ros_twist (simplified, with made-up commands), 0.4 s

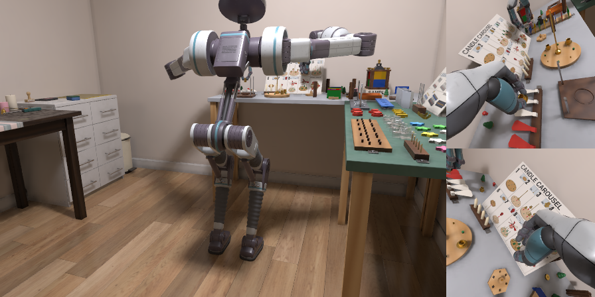R 813 -269 965, 0 0 -100, 86 50 0, 25, tips 21 35 153, 34 81 154, 9 81 154. L 777 161 925, 0 -2 -100, -48 88 -1, 7, tips 21 -45 153, 34 -74 155, 9 -70 154. Base. Camera -1533 -490 1032, 91 33 -26, 33 -94 -2

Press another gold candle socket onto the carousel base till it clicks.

right_twist: {linear: {x: 0.000, y: 0.000, z: 0.000}, angular: {x: 0.00, y: 0.00, z: 0.00}}
right_gripper: {position: 0.026}
right_thumb: {thumb_x: 0.000, thumb_y: 0.000, thumb_z: 0.000}
right_index: {index_x: 0.000, index_y: 0.000, index_z: 0.000}
right_middle: {middle_x: 0.000, middle_y: 0.000, middle_z: 0.000}
left_twist: {linear: {x: 0.031, y: -0.208, z: 0.002}, angular: {x: 0.05, y: 0.03, z: -0.12}}
left_gripper: {position: 0.000}
left_thumb: {thumb_x: 0.000, thumb_y: 0.000, thumb_z: 0.000}
left_index: {index_x: 0.000, index_y: 0.000, index_z: 0.000}
left_middle: {middle_x: 0.000, middle_y: 0.000, middle_z: 0.000}
cmd_vel: {linear: {x: 0.000, y: 0.000}, angular: {z: 0.000}}
